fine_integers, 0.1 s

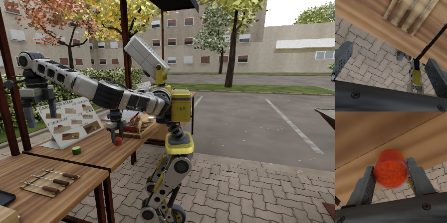R 313 43 73, 0 0 -100, -53 -85 0, 47. L 464 419 323, 0 0 -100, 0 -100 0, 110. Base. Camera -6 1061 518, 1 -97 -26, -100 -1 -1
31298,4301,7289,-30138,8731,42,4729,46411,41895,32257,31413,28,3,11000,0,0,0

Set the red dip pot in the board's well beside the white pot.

31426,4118,12289,-30163,8737,53,4250,46403,41898,32260,31413,27,6,11000,0,1,1
